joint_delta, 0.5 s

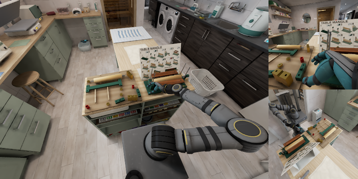R joints -68 -66 -100 130 -17 22 -8, 421 -75 116, 13 73 -67, 99 -16 1, 52, tips 13 7 104, 18 72 106, 3 72 105. Torso joints 579. Base. Head -13 52. Camera 13 141 685, 60 -14 -79, -23 -97 0

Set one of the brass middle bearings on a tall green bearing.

R489485490504504489502499t501499500i500500500m500500500 E500500
